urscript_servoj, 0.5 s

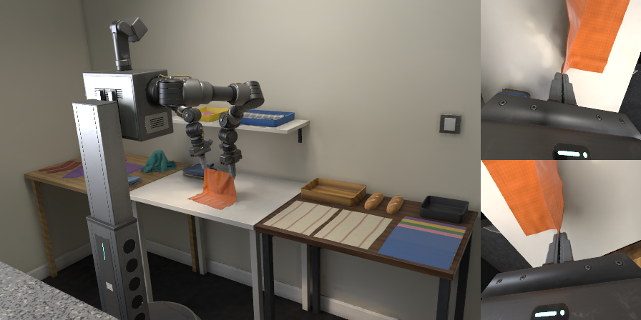R joints 84 20 -124 97 -52 -16 82, 495 -172 949, 11 2 -99, 99 -12 11, 2. L joints 78 10 -113 83 -54 -11 64, 523 56 948, 9 -15 -98, -99 12 -11, 2. Torso joints 940. Base. Camera -1066 -1552 1645, 73 62 -29, 63 -77 -6
servoj([1.4637, 0.3522, -2.1634, 1.7004, -0.9038, -0.2816, 1.4350]) # right
rq_move(251) # right
servoj([1.3596, 0.1774, -1.9671, 1.4495, -0.9394, -0.1983, 1.1190]) # left
rq_move(251) # left
set_torso([0.940])
set_base([0.000, 0.000, 0.0000])

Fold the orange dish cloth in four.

servoj([1.4408, 0.3551, -2.1618, 1.6797, -0.8853, -0.3184, 1.4064]) # right
rq_move(255) # right
servoj([1.3434, 0.1709, -1.9782, 1.4260, -0.9109, -0.2253, 1.0976]) # left
rq_move(255) # left
set_base([0.000, 0.000, -0.0001])
